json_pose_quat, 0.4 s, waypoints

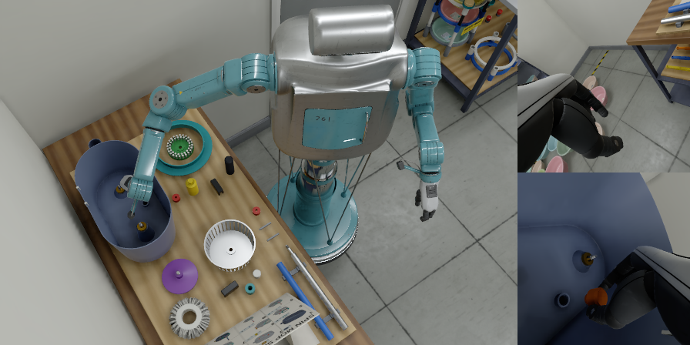R 179 -659 119, -16 21 -96, -64 -76 -6, 12, tips 15 27 124, 15 64 125, 7 44 63. L 319 280 188, 0 0 -100, -99 -13 0, 22, tips 15 -21 124, 15 -72 125, 6 -43 74. Base. Camera 979 -244 1775, -46 0 -89, 3 100 -2
{"right": {"position": [0.179, -0.659, 0.119], "rotation": [0.070, -0.933, 0.336, 0.112], "gripper": 0.012, "thumb": [0.015, 0.027, 0.124], "index": [0.015, 0.064, 0.125], "middle": [0.007, 0.044, 0.063]}, "left": {"position": [0.319, 0.280, 0.188], "rotation": [0.002, 0.753, -0.658, -0.002], "gripper": 0.022, "thumb": [0.015, -0.021, 0.124], "index": [0.015, -0.072, 0.125], "middle": [0.006, -0.043, 0.074]}, "base": [0.000, 0.000, 0.000]}

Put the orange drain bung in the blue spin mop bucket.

{"right": {"position": [0.177, -0.661, 0.084], "rotation": [0.070, -0.929, 0.345, 0.112], "gripper": 0.000, "thumb": [0.016, 0.039, 0.120], "index": [0.017, 0.052, 0.122]}, "left": {"index": [0.015, -0.073, 0.125]}}
